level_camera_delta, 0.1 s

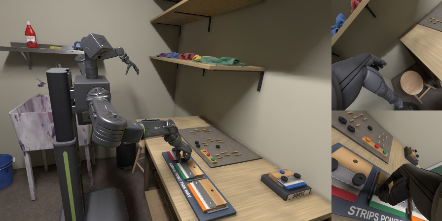R 117 501 755, 0 100 0, 100 0 9, 11, tips 12 23 104, 13 54 105, 6 38 53, -8 36 47, -19 35 43. L -277 187 1529, 0 100 0, -92 0 -40, 81, tips 13 10 103, 18 -89 104, 3 -90 105, -11 -90 102, -24 -88 86. Base. Camera 559, 2 31 95, 100 -6 0

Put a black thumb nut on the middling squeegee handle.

R500500500500500500489t501502499i501499499m500500501r500500501l500500500 L500500500
